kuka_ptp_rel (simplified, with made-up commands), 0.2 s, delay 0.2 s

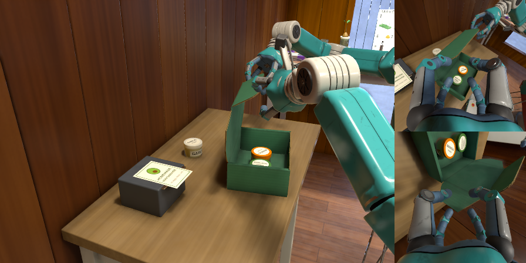R joints 52 71 -23 112 101 -61 21, 499 -216 191, 41 70 -59, 71 16 69, 46, tips 0 -29 123, 30 0 123, 0 30 123, -30 0 123. L joints 68 53 -32 113 -86 55 -37, 478 58 253, 29 -86 -42, -42 -51 75, 46, tips 0 30 123, 30 0 123, 0 -30 123, -30 0 123. Torso joints 369. Base. Camera 537 741 486, 13 -90 -42, -99 -14 -2

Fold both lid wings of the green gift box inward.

R: PTP_REL {A1 0.10, A2 -0.08, A3 -0.04, A4 -0.28, A5 0.06, A6 -0.11, A7 -0.19}
R: GRIP(45.7)
L: PTP_REL {A1 0.08, A2 -0.84, A3 -0.40, A4 -6.01, A5 2.25, A6 3.86, A7 -13.68}
L: GRIP(46.2)
